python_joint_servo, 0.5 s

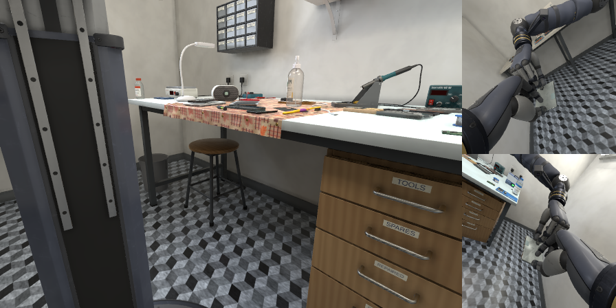R joints 40 14 -22 74 75 -81 -58, 588 -54 899, 1 33 -94, 17 93 33, 1, tips 15 35 124, 16 58 125, 6 44 74, -10 40 66, -21 39 60. L joints 63 28 -70 72 110 -52 -55, 592 14 899, -1 -30 -95, -18 94 -30, 1, tips 15 -34 125, 16 -58 126, 6 -44 74, -10 -40 66, -22 -39 59. Torso joints 701. Base. Camera 321 -8 856, -78 56 -29, 58 81 0
right.servo_j([0.703, 0.244, -0.376, 1.297, 1.316, -1.414, -1.004])
right.gripper.move(0.001)
right.move_thumb(0.015, 0.035, 0.124)
right.move_index(0.016, 0.058, 0.125)
right.move_middle(0.006, 0.044, 0.074)
right.move_ring(-0.010, 0.040, 0.066)
right.move_little(-0.021, 0.039, 0.060)
left.servo_j([1.102, 0.480, -1.230, 1.251, 1.919, -0.909, -0.956])
left.gripper.move(0.001)
left.move_thumb(0.015, -0.034, 0.125)
left.move_index(0.016, -0.058, 0.126)
left.move_middle(0.006, -0.044, 0.074)
left.move_ring(-0.010, -0.040, 0.066)
left.move_little(-0.022, -0.039, 0.059)
torso.move(0.701)
base.move(0.000, 0.000, 0.000)

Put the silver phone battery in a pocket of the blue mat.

right.servo_j([0.699, 0.242, -0.375, 1.307, 1.319, -1.412, -1.000])
right.gripper.move(0.000)
right.move_thumb(0.017, 0.044, 0.122)
right.move_index(0.016, 0.059, 0.125)
right.move_middle(0.006, 0.044, 0.075)
right.move_ring(-0.010, 0.041, 0.066)
left.servo_j([1.101, 0.482, -1.230, 1.263, 1.919, -0.902, -0.949])
left.gripper.move(0.000)
left.move_thumb(0.017, -0.044, 0.122)
left.move_little(-0.021, -0.039, 0.059)
base.move(0.127, 0.000, 0.000)
